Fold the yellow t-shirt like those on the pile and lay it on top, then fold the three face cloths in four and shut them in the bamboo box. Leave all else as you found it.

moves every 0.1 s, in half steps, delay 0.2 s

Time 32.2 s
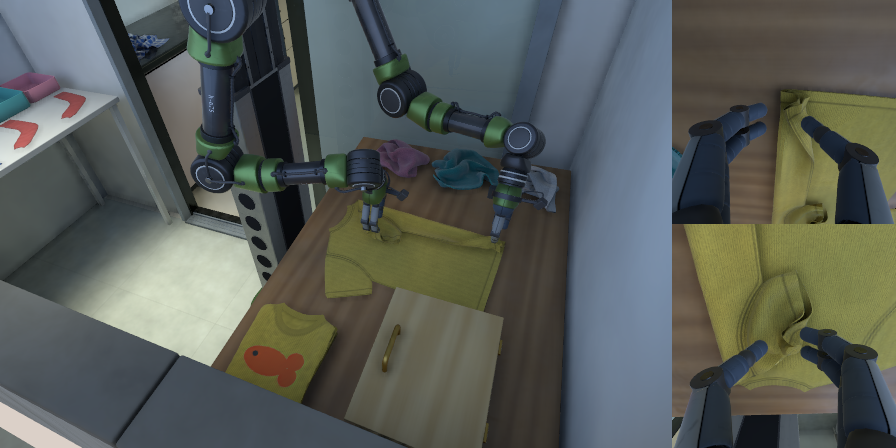C544 R511692450499600499461498408036t500473645i512526647m488526647e420640445 L587692435500600500452500412038t500528646i512473647m488473646e533634510

R497516497 L499518497
R493516489495500503500 L492516491
R490514486 L492512487
R489512484 L489508482
R487508481 L488506479
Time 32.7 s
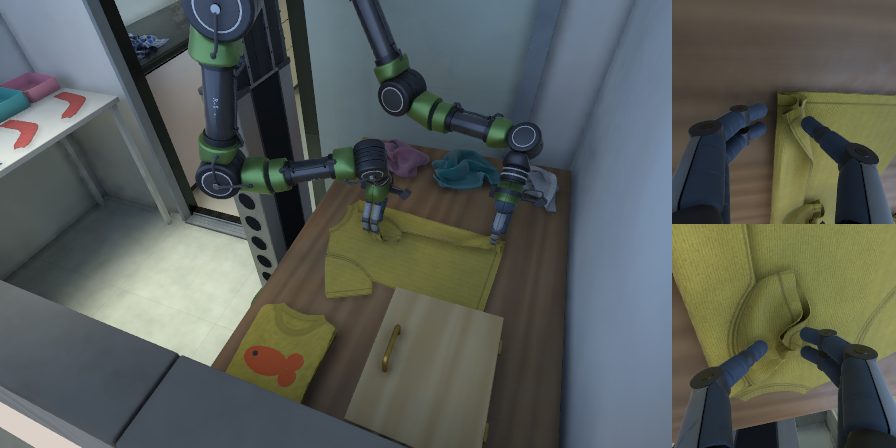C544 R511695449493599488460486409036t500473645i512526647m488526647e422641443 L587695435493599488453486413038t500528646i512473647m488473646e533634512

R486506478 L486504474
R485504476 L484504471
R484502473 L481502468
R482502473 L481502468
R480502472 L480500466
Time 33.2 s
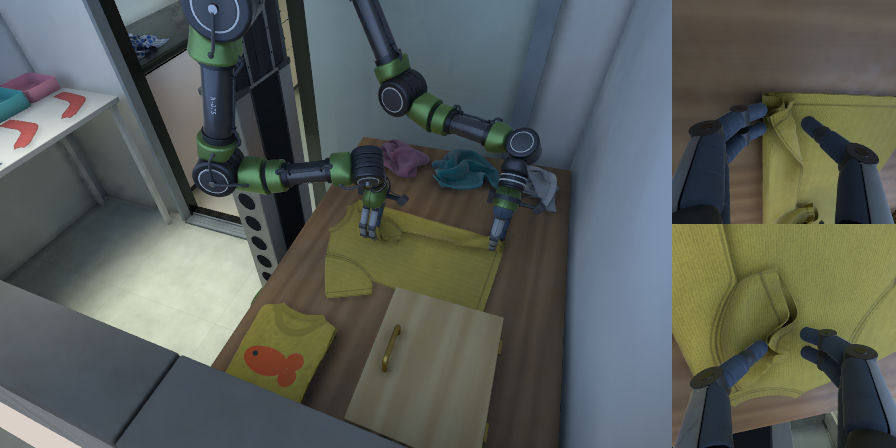C544 R509696445493599488461486409036t500473645i512526647m488526647e420640446 L584696430493599488453486413038t500528646i512473647m488473646e533633509

R481502470 L481500464
R481502470 L482500465
R481502470 L482502465
R480504472 L482502466
R480504472 L481502468
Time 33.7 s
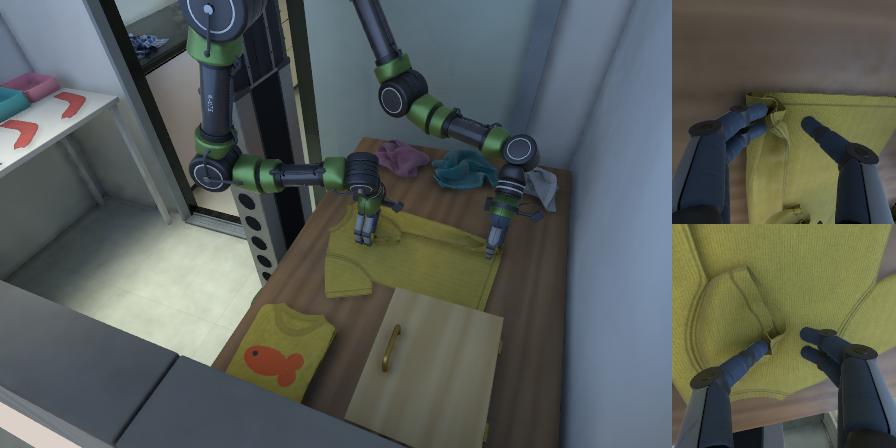C544 R505696439493599488461486409036t500473645i512526647m488526647e418639449 L581696423493599488453486413038t500528646i512473647m488473646e533632506

R480504472 L483502469
R480504472 L483502469
R480504472 L483504469
R479506474 L483504469
R479504474 L485502470
